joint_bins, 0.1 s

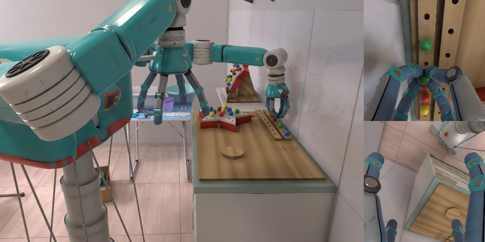R joints 87 46 -47 106 103 -113 -7, 394 -145 247, 0 0 -100, 1 100 0, 126, tips 0 -73 123, 72 0 123, 0 72 123, -72 0 123. L joints 72 55 -64 59 -99 83 -99, 607 413 60, 13 5 -99, -44 -89 -10, 12, tips 0 11 123, 12 0 123, 0 -14 123, -14 0 123. Torso joints 486. Base. Camera 603 -685 436, -31 88 -36, 95 32 -2

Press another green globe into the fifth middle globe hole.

128 128 128 128 128 128 128 255 128 128 128 128 128 128 128 128 128 128 128 128 127 139 130 151 131 132 138 0 128 128 128 128 128 128 128 128 128 128 128 128 128 128 128 128
